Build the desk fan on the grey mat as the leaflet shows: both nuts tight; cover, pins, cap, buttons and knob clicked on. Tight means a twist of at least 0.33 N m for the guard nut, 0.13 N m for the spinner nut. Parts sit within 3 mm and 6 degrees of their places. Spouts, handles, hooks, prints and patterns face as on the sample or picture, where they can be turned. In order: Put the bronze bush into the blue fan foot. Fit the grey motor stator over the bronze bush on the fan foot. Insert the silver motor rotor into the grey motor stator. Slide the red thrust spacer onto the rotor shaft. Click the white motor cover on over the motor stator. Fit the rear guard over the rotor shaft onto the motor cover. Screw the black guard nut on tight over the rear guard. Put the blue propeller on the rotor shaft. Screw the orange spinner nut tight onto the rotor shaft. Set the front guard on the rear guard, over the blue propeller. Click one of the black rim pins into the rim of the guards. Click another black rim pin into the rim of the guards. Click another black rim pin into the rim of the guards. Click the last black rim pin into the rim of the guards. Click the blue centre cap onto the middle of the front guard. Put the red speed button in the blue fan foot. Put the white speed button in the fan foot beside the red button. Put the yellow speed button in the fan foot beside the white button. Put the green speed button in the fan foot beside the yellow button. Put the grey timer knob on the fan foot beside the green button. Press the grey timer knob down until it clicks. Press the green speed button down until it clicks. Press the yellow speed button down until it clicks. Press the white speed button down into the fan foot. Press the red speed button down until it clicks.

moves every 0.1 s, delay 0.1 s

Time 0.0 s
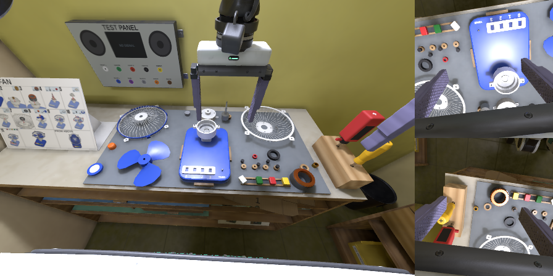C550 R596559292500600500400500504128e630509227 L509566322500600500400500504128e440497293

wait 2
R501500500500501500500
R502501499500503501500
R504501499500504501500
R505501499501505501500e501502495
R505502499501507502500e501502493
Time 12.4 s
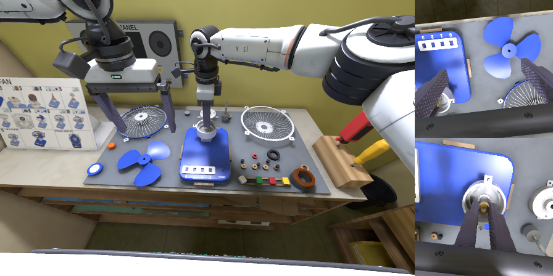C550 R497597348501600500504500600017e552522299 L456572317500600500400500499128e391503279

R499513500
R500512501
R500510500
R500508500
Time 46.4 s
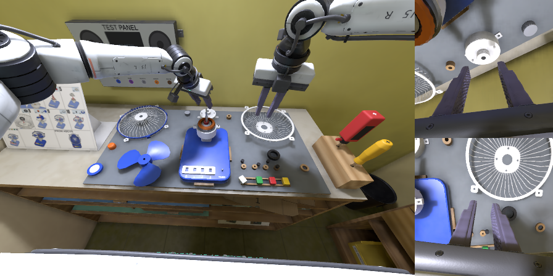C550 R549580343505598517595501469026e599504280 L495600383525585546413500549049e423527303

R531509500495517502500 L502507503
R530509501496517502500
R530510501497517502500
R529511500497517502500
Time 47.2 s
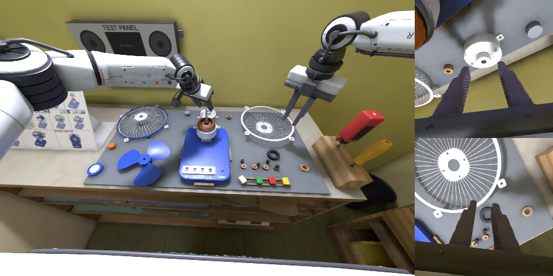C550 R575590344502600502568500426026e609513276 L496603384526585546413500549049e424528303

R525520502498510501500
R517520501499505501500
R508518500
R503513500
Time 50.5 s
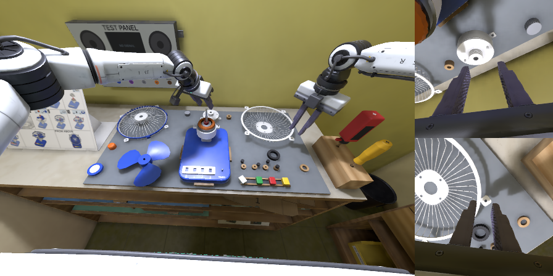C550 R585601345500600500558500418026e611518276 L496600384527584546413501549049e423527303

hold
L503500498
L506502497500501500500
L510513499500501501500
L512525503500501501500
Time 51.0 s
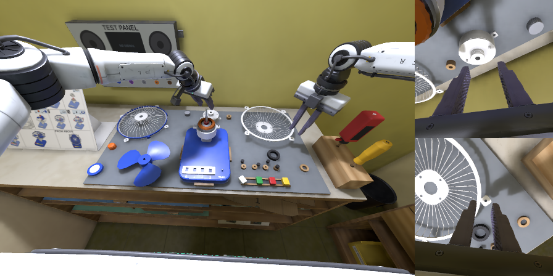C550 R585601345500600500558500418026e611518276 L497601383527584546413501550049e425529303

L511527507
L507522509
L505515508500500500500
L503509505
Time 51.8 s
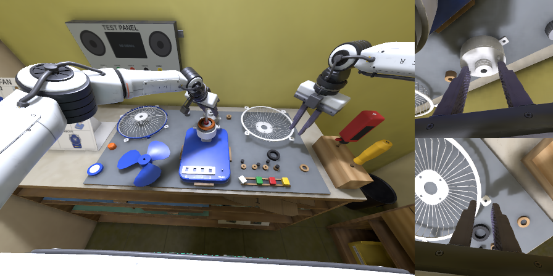C550 R585601345500600500558500418026e611518276 L502613387527585546414500551049e433537305

R500500500500500500524 L500500500500500500460
L500500500500500500460
L500500500500500500460
hold
L500500500500500500468
hold
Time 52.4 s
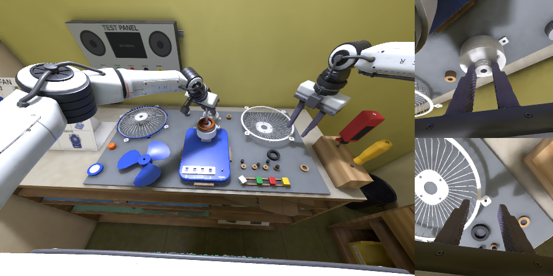C550 R585601345500600500558500418050e611518276 L502613387527585546414500551027e433537305

L500499500
L500494500
L500486500
L500473498
L500462496
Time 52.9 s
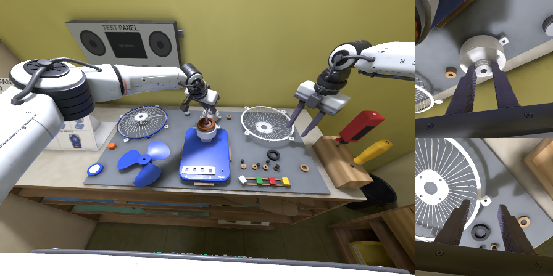C550 R585601345500600500558500418050e611517276 L502606387527585546414500551027e431533304

L499455491
L498453486500501500500e487469494
L497454481
L496456477499501500500
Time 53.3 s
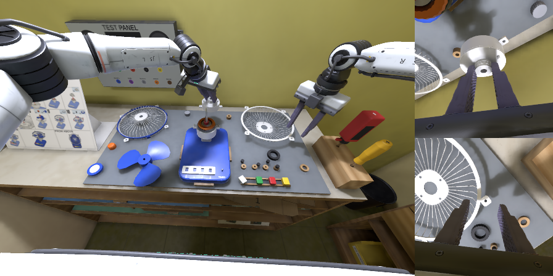C550 R585601345500600500558500418050e611517276 L501586381527584546414500551027e426520302

L496458473
L496461469
L495465465499501500500
L495468462
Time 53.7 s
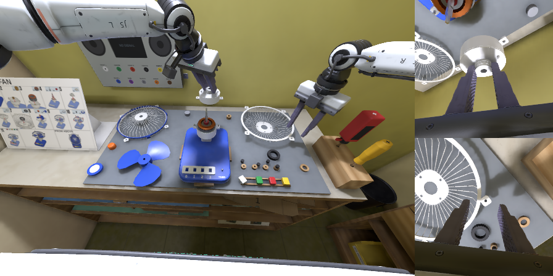C550 R585601345500600500558500418050e611517276 L499568367528585545415500552027e417509297

L495474462
L495482463e484482485
L496494470500501500500
L497506479
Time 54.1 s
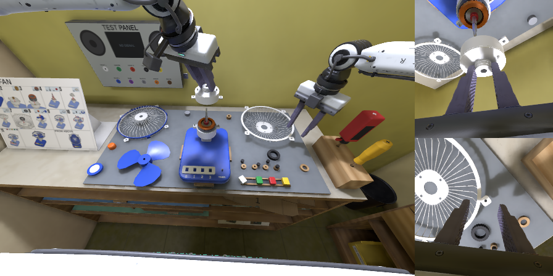C550 R585601345500600500558500418050e611517276 L497560352528584546415500553027e410502290

L499511490499500500500
L500509498
L500505500
L500502500
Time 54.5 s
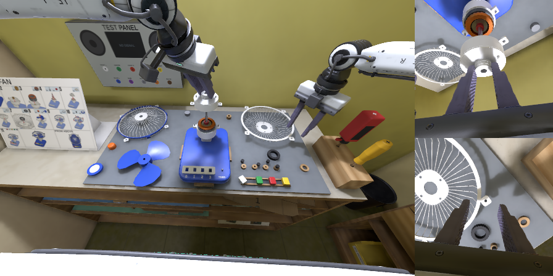C550 R585601345500600500558500418050e611517276 L497564349528585545415500553027e408502290

hold
hold
R500504500 L501505501
R500510500 L501510501499500500500
R500517499 L501512501
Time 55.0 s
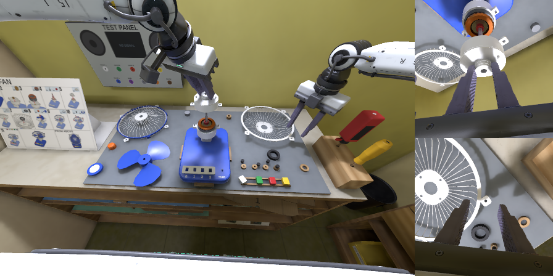C550 R585602345500600500558500418050e611518276 L497565349528585545415500553027e409504291

R500521499e503515502 L500513501
R500519500 L500516500
R501516500 L500519500
R500511500 L500522499
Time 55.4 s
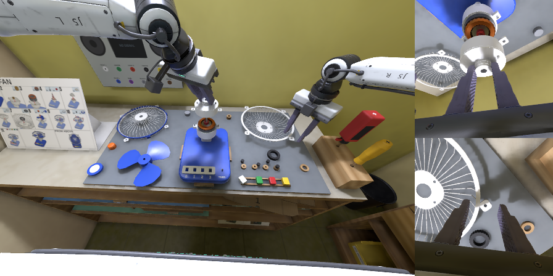C550 R585611345500600500558500418050e611523277 L497572350528585544415501553027e409506292

R500507500 L500524499
L500523500
L500523500
L500520500e503505503
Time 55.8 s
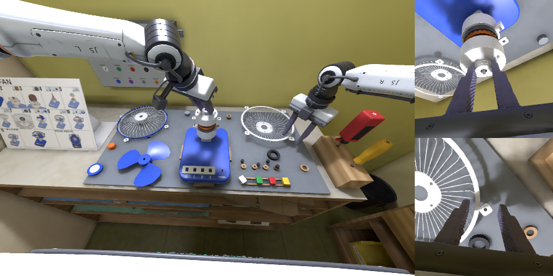C550 R585613344500600500558500418050e611524277 L497582350528585544415501553027e409511294

L500516500
L500510500
L499507500
L500504500
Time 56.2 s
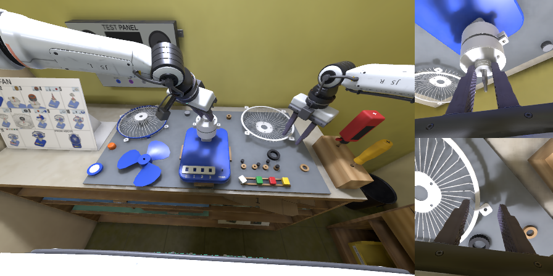C550 R585613344500600500558500418050e611524277 L497589350528585544415501553027e410512295

hold
hold
L500506500
L500511500
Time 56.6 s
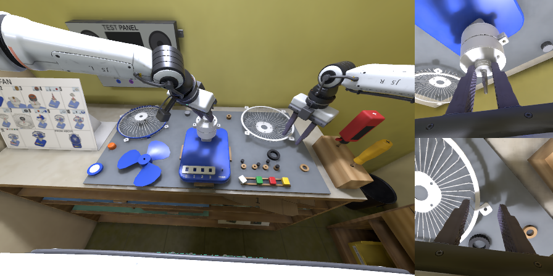C550 R585613345500600500558500418050e611524278 L497589350528585545415500553027e410512295

L500517500
L500523500
L500527500498501501500
L499529500
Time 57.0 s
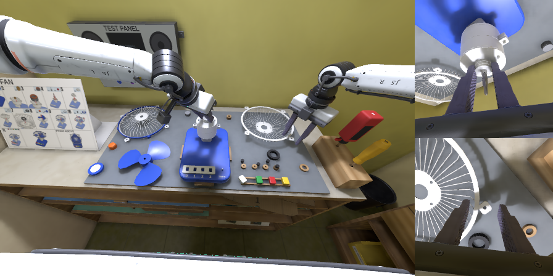C550 R585613345500600501558501418050e612524279 L498589351529584547415501553027e410513297

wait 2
L500530500
hold
L500529500
L500526500497501502500
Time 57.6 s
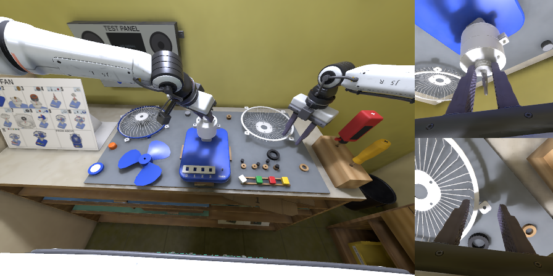C550 R585613345500600501558501418050e612524279 L497589351530583547415501552027e409513297

L500521500498501502500
L500514500498500501500
L500508500499500501500
L500504500
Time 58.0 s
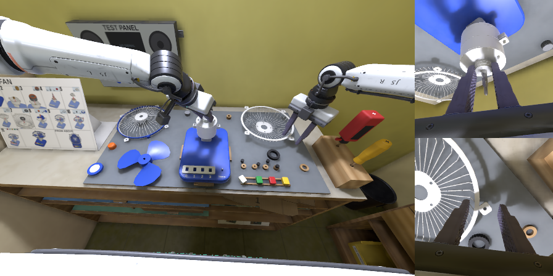C550 R585613345500600500558500418050e611524278 L497589350530583547415501552027e408513295

L500502500
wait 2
R500501500500500500460 L500502500499500501510
R500501500500500500460
R500501500500500500460
hold
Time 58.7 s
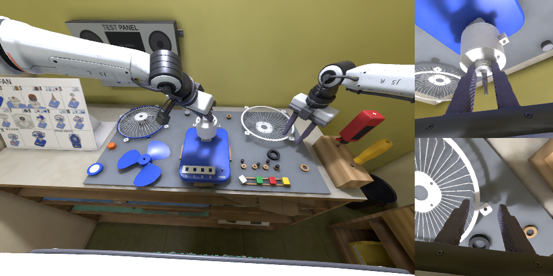C550 R585613344500600500558500418050e612524277 L497589350529583547415501552027e409513295

hold
R500500500500500500466
hold
hold
L499497499
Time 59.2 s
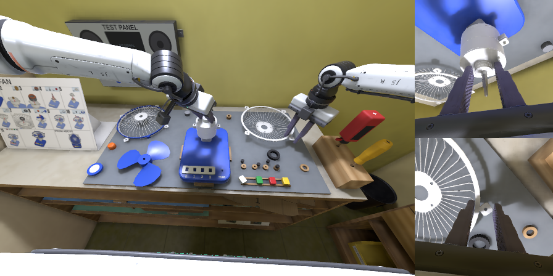C550 R585613344500600500558500419033e612524277 L497589349529584546415500552037e409513295

L497492496
L491486490
L482482485
L470485482e469491480
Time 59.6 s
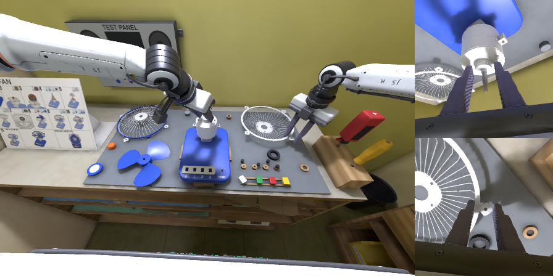C550 R585613345499600500558501419033e611524277 L494585346529584546415500552037e404510291

L460494480e461497475
R500497500 L460502482498496501500e467502478
R500491500 L466506486496489502500e483500486
R499478500 L474506490494485503500
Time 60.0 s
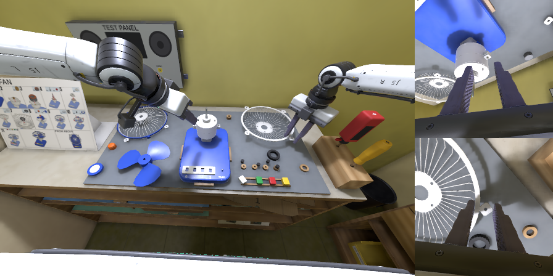C550 R585612344500600500558500418033e612523277 L478583338526585546412501548037e391510282

R498464500 L479506492493484503500
R493455499501499500500 L481505493494483503500
R486452497501498501500 L482505493494483503500
R478453494501498501500 L483505492493484502500
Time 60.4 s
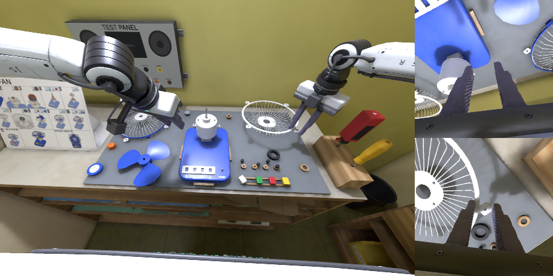C550 R583596344500600500559500419031e612516275 L469585335511589543403500525037e392507282

R471456492501498501500e494478496 L483506492493484501500
R465461491501498501500e491479498 L483506493493484501500
R462465490501498501500e490482500 L483506493493484501500
R459469489501497502500e489483501 L483506492493483500500
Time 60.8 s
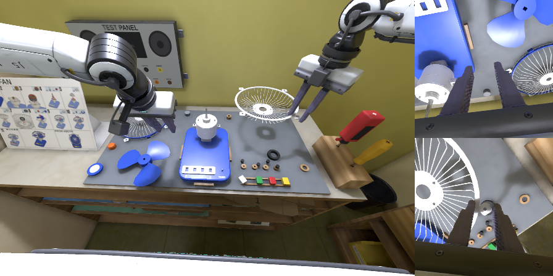C550 R569577340499600502561502421031e608507274 L461587331500594535400500500037e392507283

R457472488502497502500 L484506492493483499500
R455476487502497502500 L484506492493484499500
R453479487 L484506492494484499500
R452482487501498502500 L485507492494484498500
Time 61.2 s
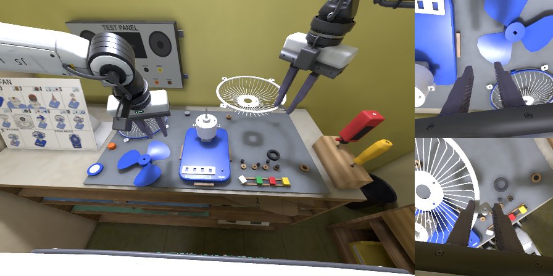C550 R550565334497600504565505424031e601501276 L454590328494597524403500475037e390508282

R451484487501497502500 L485507492493484498500
R452488486501497502500 L486507493494484498500e494502496
R454494487501498501500 L486508493494484497500e493503495
R461501489501499501500 L487508493494483496500
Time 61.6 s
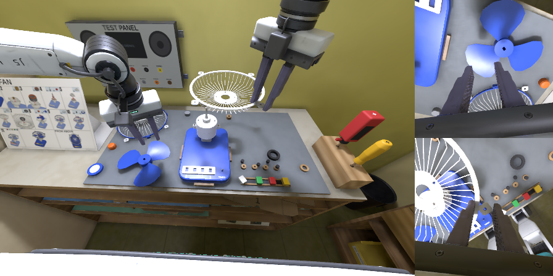C550 R529559328496600505567507426031e590495280 L447593324493599513413500451037e387510280

R471509492501499501500 L487508493494483496500
R483513495 L487509493495485496500
R494511499 L488510493496486497500
R499507500 L489513494497488497500
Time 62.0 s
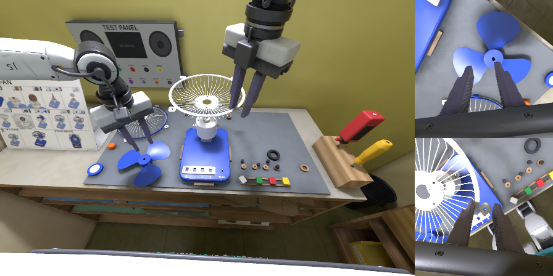C550 R518563325495600506568507427031e585496282 L441597321497600503427500431037e382514277

R500503500500500501500 L491517496498492498500
L494517497499496499500
L498512499
R501499500501500501500 L500507500
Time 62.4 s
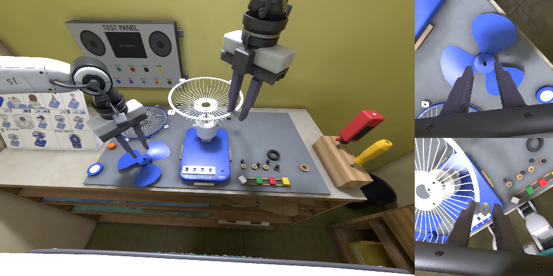C550 R518565325495600505568508427031e586496282 L438604319500600500435500424037e380518276

L500503500500500500500
hold
hold
R499505500e497498500 L500500500500500500522
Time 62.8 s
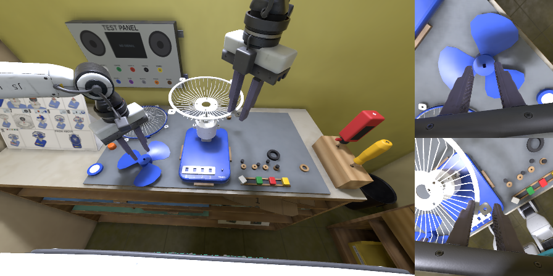C550 R518565325494600506568508427031e586496282 L438605319500600500435500424037e380518276

R499512500500500500500
R500519499500500499500
R500525499
R500524500
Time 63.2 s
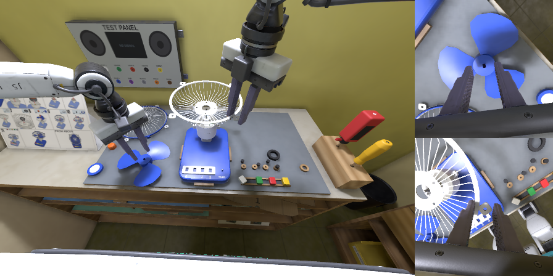C550 R518571325495600505568507427031e585498283 L438605319500600500435500424058e380518276

R500521500
R500517500
R500514500
R501512499
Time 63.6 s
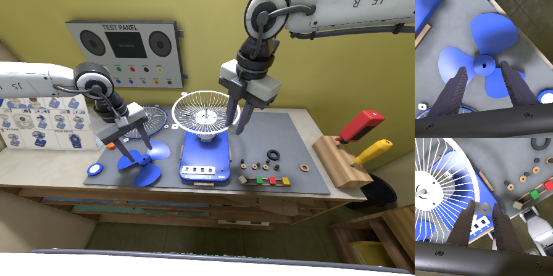C550 R517579325494600507568509427031e587500285 L438605319500600500435500424059e380518276

R501512499
hold
R502509499496500496500
hold
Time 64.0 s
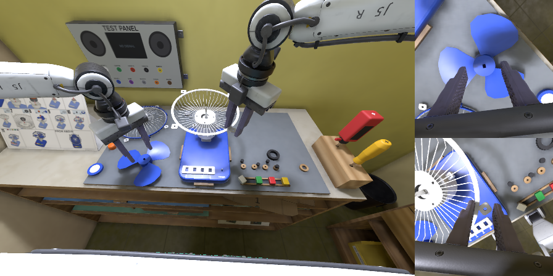C550 R517581325492599509568512427031e588501285 L438605319500600500435500424059e380518276

hold
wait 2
L500500502
hold
L499501502
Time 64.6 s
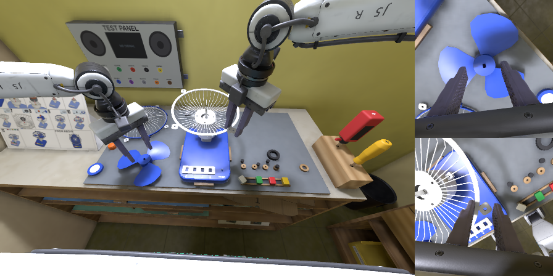C550 R517581325493599509568512427031e587501285 L438605320500600500435500424059e380518276

hold
L500501501
hold
R502504499
R502498499
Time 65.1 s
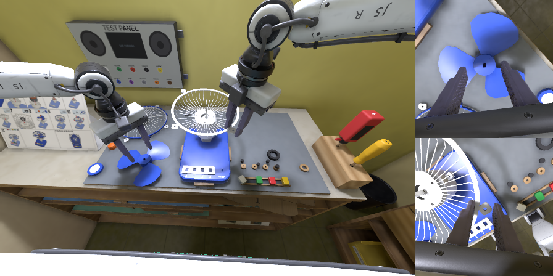C550 R517581325493599509568511427031e587501285 L438605320500600500435500424059e380518276

R502493499
R501491499
R499491500
hold
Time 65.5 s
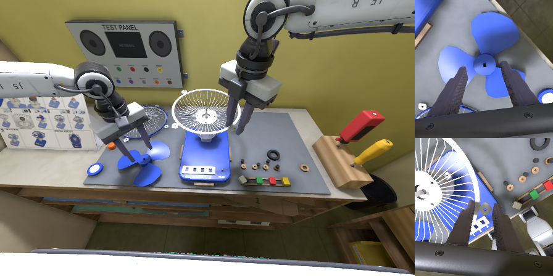C550 R518578325496600505568507427031e585500285 L438605320500600500435500424059e380518276

hold
hold
R501499500499500500500
R501499500498500500500
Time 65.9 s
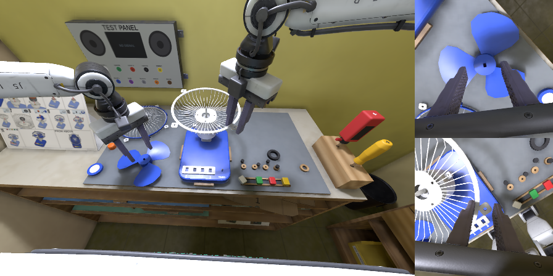C550 R518577324496600505568506427031e585500285 L438605320500600500435500424059e380518276

R501499501498500499500
R500500501499500499500
R500500500
R500499500500500500500
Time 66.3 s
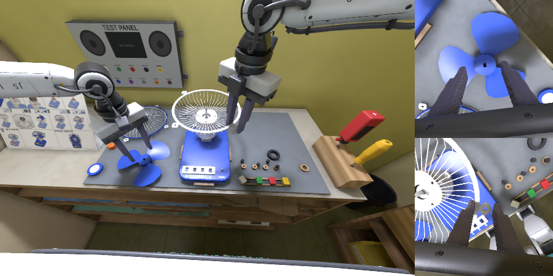C550 R518577325498600502568503427031e584500285 L438605320500600500435500424059e380518276

R500499500
hold
hold
R500501500
R500502500
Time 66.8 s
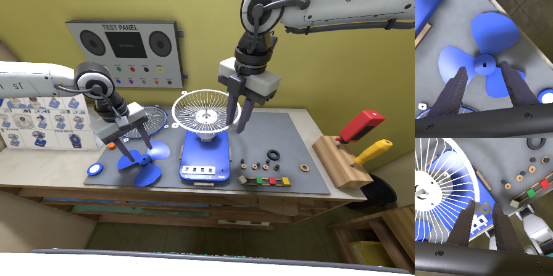C550 R518577325498600502568503427031e584500286 L438605320500600500435500424059e380518276

R500504500
R500505500
R499507500
R499508500
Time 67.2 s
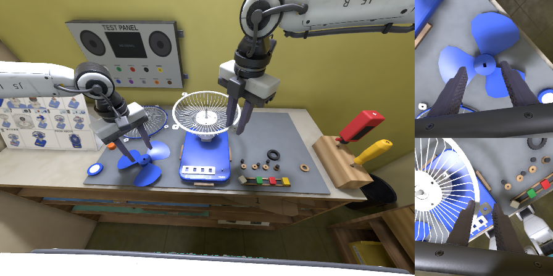C550 R518579324498600502568503427031e584501286 L438605320500600500435500424059e380518276

R500507500
R500505500
R500503500
hold
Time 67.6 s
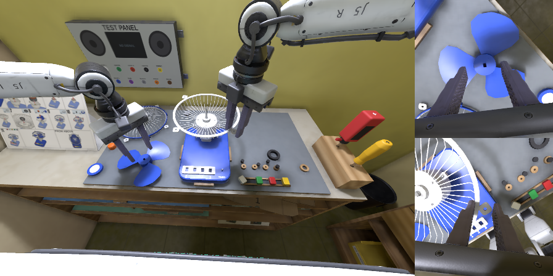C550 R518582324498600502568503427031e584502287 L438605320500600500435500424059e380518276

hold
R500500500500500500538
hold
hold
hold
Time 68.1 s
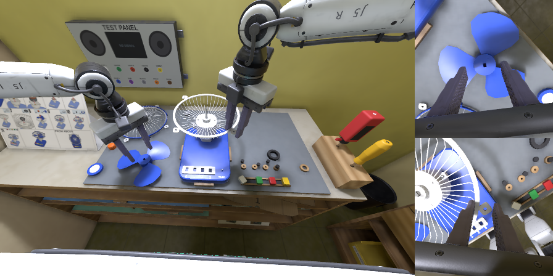C550 R519582324499600501568502427042e584502287 L438605320500600500435500424059e380518276

hold
hold
R501497499
R501491499
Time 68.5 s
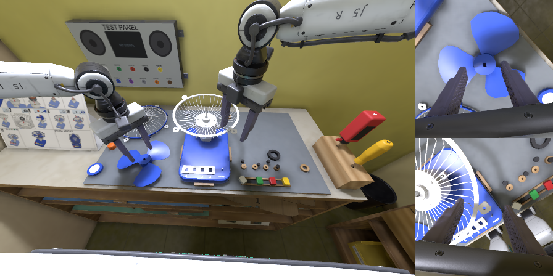C550 R518582324498600502568503427069e584502286 L438605320500600500435500424059e380518276

R507487501499501500500
R519485503
R531491504498503502500
R541502505497505503500
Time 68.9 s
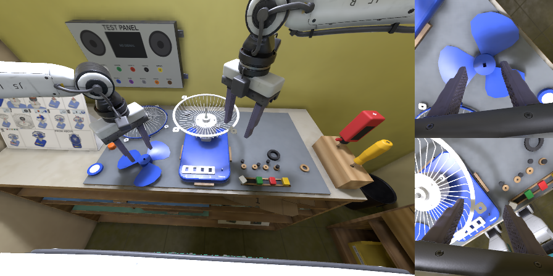C550 R524577325497600501567503426069e590501283 L438605320500600500435500424059e380518276

R545512505496506503500
R545516505496507503500e530513486
R543519505496507504500e527514486 Le501497500
R542521504496506504500
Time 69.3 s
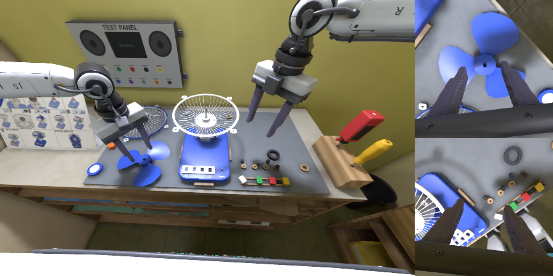C550 R543582328491600496559502419069e604507278 L438605320500600500435500424059e380517276

R540525504497506503500
R538528504497507503500
R533530504497507503500
R527531503498505503500
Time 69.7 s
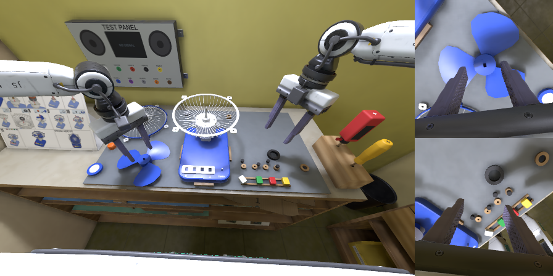C550 R560593329485598491550500414069e613516273 L438605320500600500435500424059e381517276

R518530501499503502500
R508526499499502501500
R501519499
R499512500
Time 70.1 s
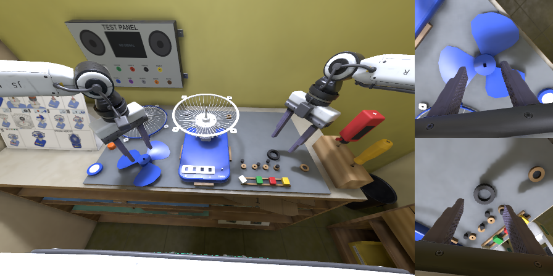C550 R567605330481598490547500412069e615522273 L438605320500600500435500424059e380517276

R499507500
hold
hold
hold
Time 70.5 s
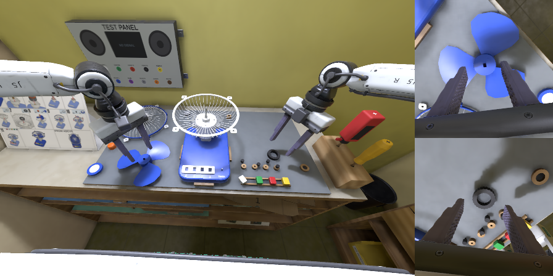C550 R566608330481598490547500412069e615523273 L438605320500600500435500424059e381517276

R499504499
R497509499
R496515498
R495519498
R496519498
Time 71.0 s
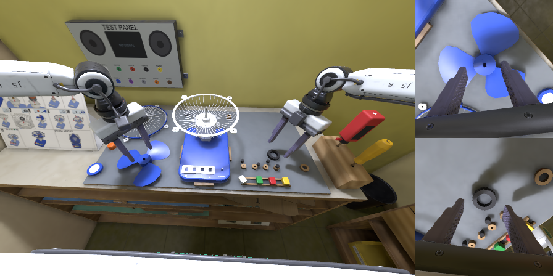C550 R565613329482598490547500412069e614525274 L438605320500600500435500424059e381517276

R497516498
R498510499
R499506500e498499502
R500503500
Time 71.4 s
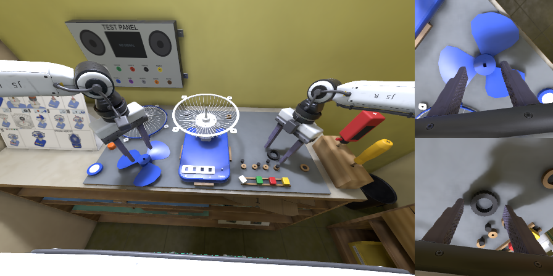C550 R564619328482598490547500412069e614526276 L438605320500600500435500424059e381517276

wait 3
R500500500500500500460
R500500500500500500460
R500500500500500500460
hold
